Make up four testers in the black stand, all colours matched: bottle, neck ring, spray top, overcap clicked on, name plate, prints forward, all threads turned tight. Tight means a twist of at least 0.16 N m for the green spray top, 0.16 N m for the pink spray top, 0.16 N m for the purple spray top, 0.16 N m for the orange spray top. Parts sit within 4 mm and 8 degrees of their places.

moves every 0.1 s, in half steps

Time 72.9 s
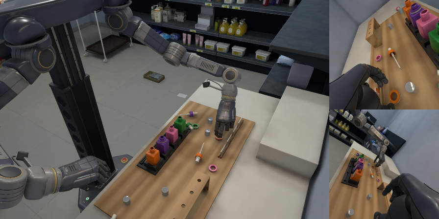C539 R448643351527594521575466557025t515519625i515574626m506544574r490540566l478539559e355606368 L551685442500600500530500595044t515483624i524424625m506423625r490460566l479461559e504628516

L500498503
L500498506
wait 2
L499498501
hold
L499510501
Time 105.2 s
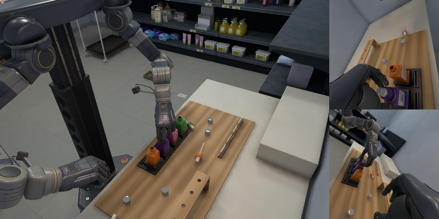C539 R448643351527594521575466557025t515519625i515574626m506544574r490540566l478539559e355606368 L489670421500600501484499599034t515478625i524429625m507429625r490460566l478461560e489644520

L500498500499402499500
L499498501501402499500
L497500503501408499500t500497499i500501500m500501500
L500500503500428497500t500492498i500503499m500503499r500500499l501500499e492494449
L500500503500450497500t500494500i500505500m500505500l501500500
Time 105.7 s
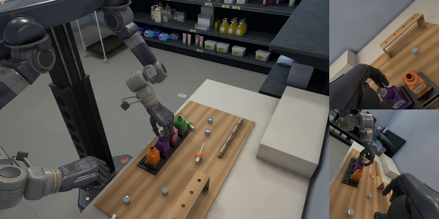C539 R448643351527594521575466557025t515519625i515574626m506544574r490540566l478539559e356606368 L489670421500600500418500557027t515473624i524431625m506431625r490460566l479461560e481648509

L500498503501474499500m500505500
Lt500498500i500503500m500504500
L500498503500500500500t500501500i500505500m500505500
Lt501490497i499505499m500504498l500500499
Lt502477492i499509497m499509496r500500497l500500497
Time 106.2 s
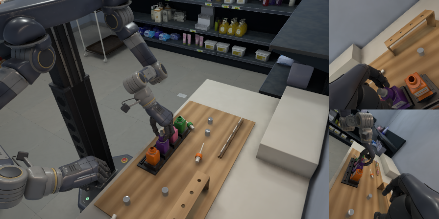C539 R448643351527594521575466557025t515519625i515574626m506544574r490540566l478539559e356606368 L489670421500600500414500551021t515472624i524436625m507435625r490460565l479461559e481648506

L500500503500506500500t503469488i498511496m499511495
L500500503500526500500t503472490r500500497l501500497
L499500504500548500500i498513496m500513495r500500497l501500498
L499500504500572500500t503475491l501500498e514500548
L499500504500590500500t502477491i498512496m500512495r500500497l500500498
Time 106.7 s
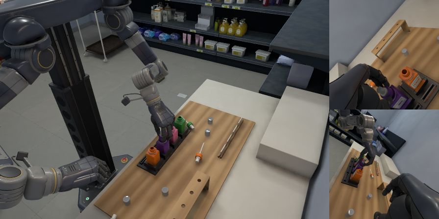C539 R448643351527594521575466557025t515519625i515574626m506544574r490540566l478539559e356606368 L489670421500600501444499583018t516469624i524435625m506435625r490460561l479460555e482648514

L500500503499596501500t501478492m500511496l500500498
L500500503499598501500t500479493i498511497m500510496r500499497l500500498
L500500503500598500500t500480493i499510497m500509496l500499498
L500500503501596501500
L501500501500596503500t499481494m499509497r499499499l500499499
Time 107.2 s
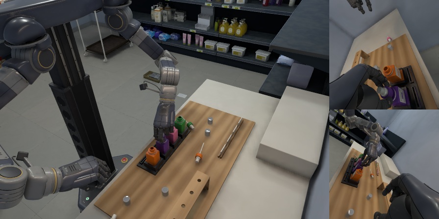C539 R448643351527594521575466557025t515519625i515574626m506544574r490540566l478539559e356606368 L489670421501600501532499595019t516469624i524435625m506435625r490459558l479460552e494640519

L499500501500598503500r499499499l500499499
L499500501499598501500
L499500501499598501500i498509497r500499499l500499499
L499500501501598501500e522440414
L499500501500598500500
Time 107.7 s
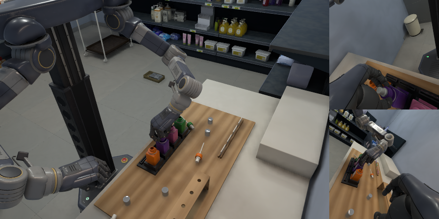C539 R448643351527594521575466557025t515519625i515574626m506544574r490540566l478539559e355606368 L489670421500600500595499530019t515470624i524436625m506435625r490458556l478458551e503626503

L499500501500598500500
L499500504500598500500
L499500504500596500500
L497500503500590500500e465452416
L497500503501574499500
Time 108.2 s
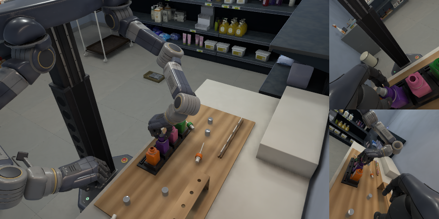C539 R448643351527594521575466557025t515519625i515574626m506544574r490540566l478539559e355606368 L489670421499600500584500446019t515470624i523436625m506435625r490458556l478458551e499612479

L500498503501550499500
L501498504500524500500
L500500506499508499500
hold
hold
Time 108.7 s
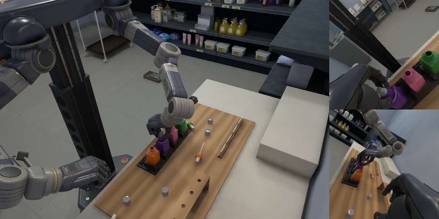C539 R448643351527594521575466557025t515519625i515574626m506544574r490540566l478539559e355606368 L489670421500600500574500432019t515469624i523435625m506435625r490458556l478458551e496610474

Lt499482494r500499499
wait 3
L499500504t499488497i499506499m500506498
Lt500497500i500501500m500501500
Lt500501500i500499500m500499500
Lt500502500i500497500m500497500
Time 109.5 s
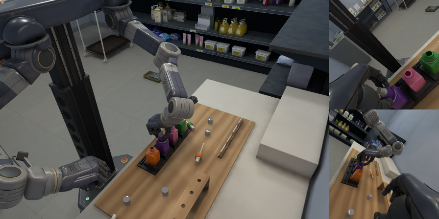C539 R448643351527594521575466557025t515519625i515574626m506544574r490540566l478539559e355606368 L489670421500600500574500432021t515471625i524435625m505435625r490457555l478458551e496610474

Lt500502500i500497500m500497500
hold
hold
Li500501500
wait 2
L499498504500494500500t500504500i500498500m500497500r500501502l500501501
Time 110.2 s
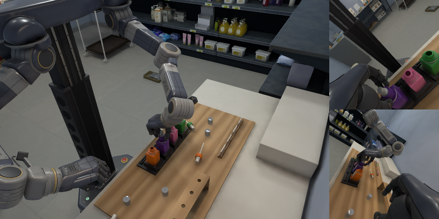C539 R448643351527594521575466557025t515519625i515574626m506544574r490540566l478539559e355606368 L489670421500600500574500432026t515473625i524433625m505432625r490457555l478458551e496610474

L500498503500476500500i500497500
L501500504500452500500i500497500r500501505l501502505
L500500506500428500500i500498500m501499500r500501504l501501503e531528554
L500498506500410500500r500501507l501501506
L500498506500404500500t500501500
